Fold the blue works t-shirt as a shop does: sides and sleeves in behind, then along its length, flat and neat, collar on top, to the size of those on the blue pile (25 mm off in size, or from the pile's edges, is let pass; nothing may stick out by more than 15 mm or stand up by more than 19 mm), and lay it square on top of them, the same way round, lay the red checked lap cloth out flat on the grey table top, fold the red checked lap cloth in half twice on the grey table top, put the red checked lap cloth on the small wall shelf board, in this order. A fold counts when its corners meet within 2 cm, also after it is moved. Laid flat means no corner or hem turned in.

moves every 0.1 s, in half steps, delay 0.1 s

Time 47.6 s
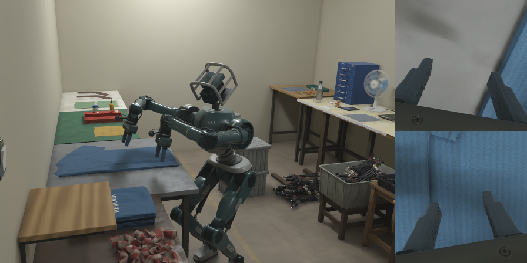C518 R395691774472596492452493587053e411646854 L447696726480597489455501589067e512650683

R590500456505478489500 L467492405492492511497
R591500459505478489500 L465492404494492513500
R591502459506476492497e495472442 L466494402494492513496e526498484
R590502456506476492500 L468492404492492511500
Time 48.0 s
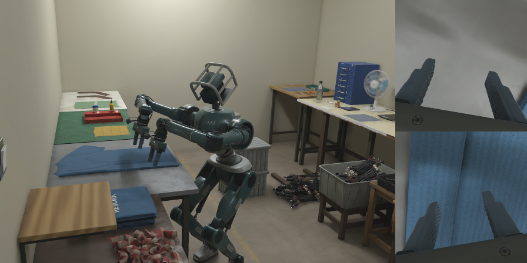C518 R415691765479598492437493578053e409642843 L440694704473595483450502587060e519652678

R590500456506478492500 L467490405491490513497
R591500459507478490500 L467492405494490513500
R591500459505476489500e506480426 L467494405494492513497
R592500457504476491500e511478422 L467492405494492513500
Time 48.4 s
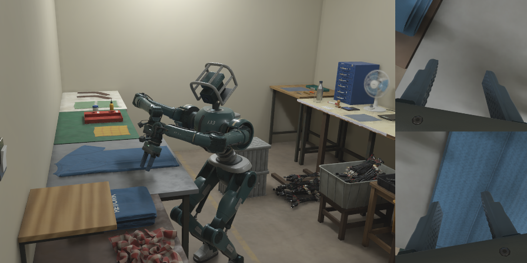C518 R435691756487599494424494565050e409636828 L433692683466591475444502583054e522652676

R591500459506478492497e516480418 L465492404491492513497
R589500458506478492500e519486418 L467492405491492513500
R589500458506476492496e523490416 L467492405494492513497
R591500459507476490500e527492416 L467490405494492513500
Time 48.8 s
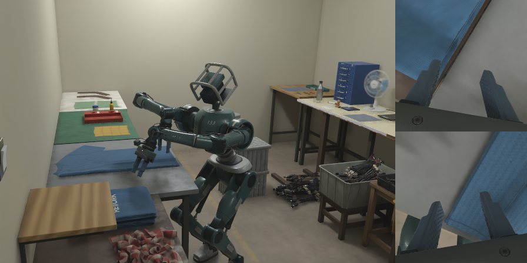C518 R454691746493600497414496551046e413632810 L426691662460586468439501579048e522653676

R587500461505478489500 L466492410494492513500
R569500468503484492500 L473494427495494511500
R547500479502488497500 L482496453495496507500
R524500490 L489496477
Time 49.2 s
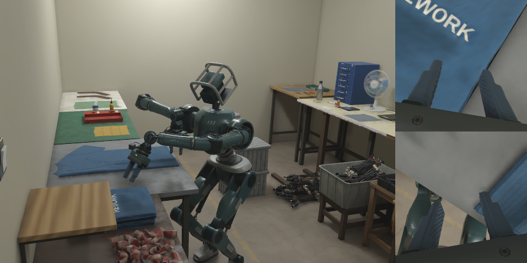C518 R471691739499600500407499538046e419631793 L421690644455581462435499576048e518655678

R507500497500498497500 L495498494
hold
hold
hold
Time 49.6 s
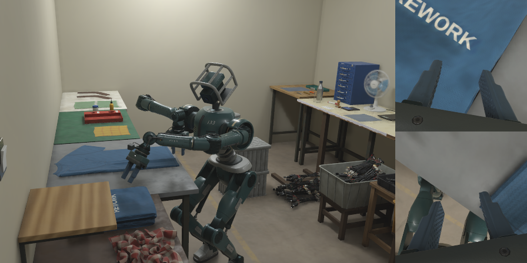C518 R473691738500600500407500536046e420631791 L420689642455581461434499575048e517655679

R500500500 B500499495
B500496485
B500493475
B500490465
B499488456
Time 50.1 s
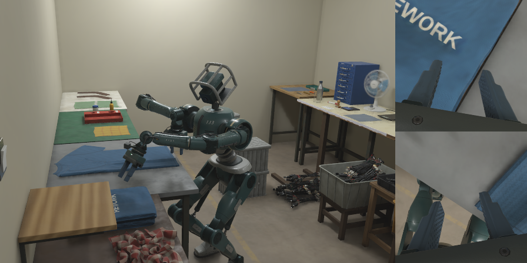C518 R470691741500600500408500540046e419631796 L413689648453580463437499578048e511655681

B499486447
B499484439
B499482433
B498481428
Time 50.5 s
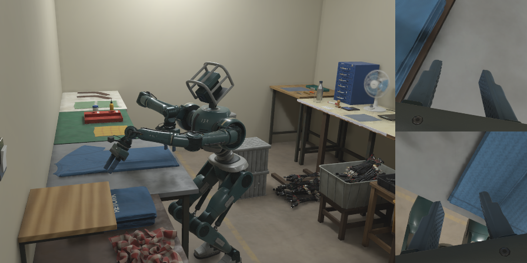C518 R459691756500600500415500553046e417631818 L388689672448581471450499587048e490655690

B498480424
B498479423
B498479422
B498479421
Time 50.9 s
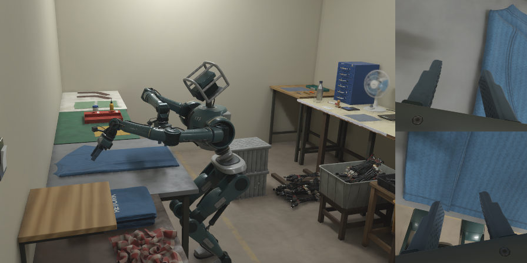C518 R447691780500600500430500571046e421631850 L359689715443581483471499596048e463655709

B498479422
B498480426
B499482431
B499483436
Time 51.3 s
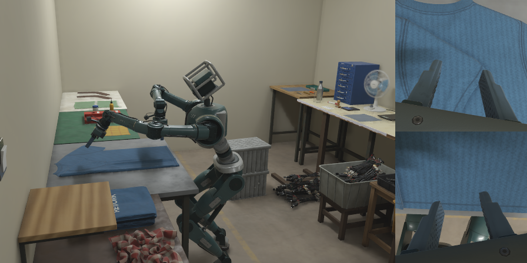C518 R441691808500600500448500586046e432631882 L340689765441581497494500600048e440655734

B499485443
B499487451
L501500498502500501500 B499489459
B499492469
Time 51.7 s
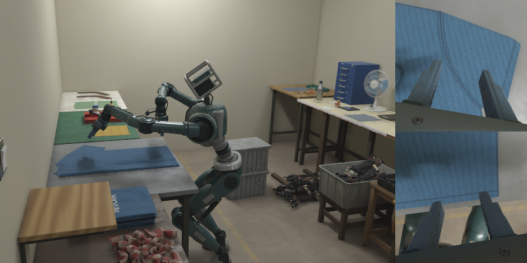C518 R441691829500600500464500593046e445631903 L334689804441581507512500599048e427655757

B500495479
B500497489
hold
hold
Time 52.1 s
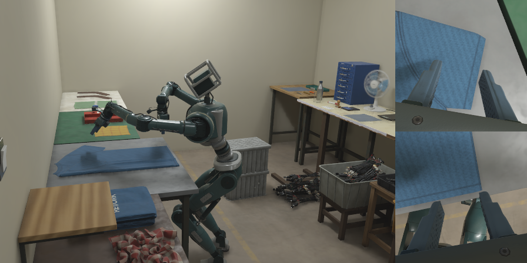C518 R442691837500600500471500596046e452631911 L334689820442580512519499598048e423655766

hold
hold
hold
R500510500 L498510503
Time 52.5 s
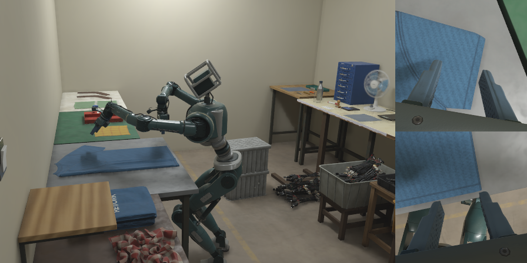C518 R442691837500600500471500596046e451631911 L334689819442580512519499598048e423655765

R502524501 L493524507500502500500
R502540501 L487540515498504499500
R502550501 L484550518498504499500
R502556501 L485556521498506499500
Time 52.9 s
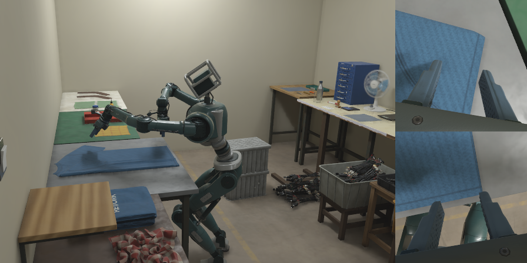C518 R443697837500600500471500596046e450633911 L332696822442581513521500598048e422658768

R503556500 L483556520498506499500
R503558500 L486556517
R500556500e490522493 L491556513500502500500
R500544500 L494546505500502500500
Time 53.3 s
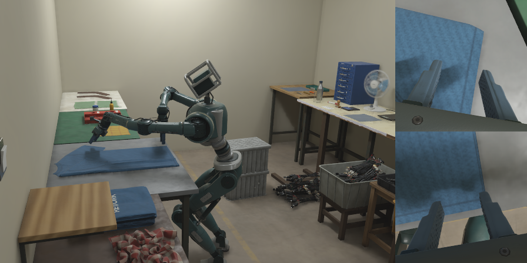C518 R443710837500600500471500596046e448640910 L329708826443581514524500597048e422664776

R500530500 L499530502
R500518500 L500516500
hold
hold
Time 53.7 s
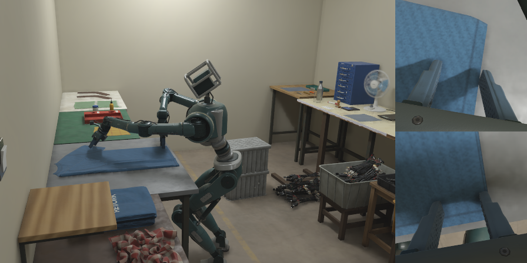C518 R443715837500600500471500596046e447643909 L328714826443581514524500597048e423667779

hold
hold
hold
L498498499
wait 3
L500502500
R500504500 L497504500
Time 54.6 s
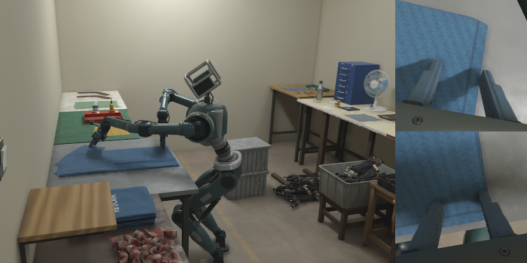C518 R443715837500600500471500596046e447643909 L328714826443581514524500597048e423667779

R500506500 L497506500
R502506501 L497506500
R500506500 L496504502
R500506500 L496504502
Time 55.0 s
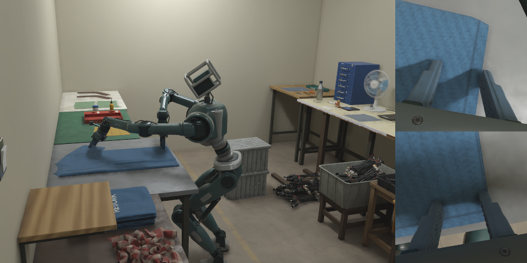C518 R443716837500600500471500596046e446643909 L327715826443581514524500597048e423668781

R500506500 L496506502
R500508500 L497508500
R500506500 L496506502500500500497
L494508501
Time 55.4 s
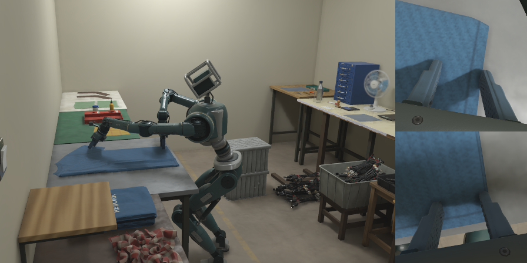C518 R443717837500600500471500596046e446643909 L327716826443581514524500597048e423668783

hold
hold
hold
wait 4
L498510499
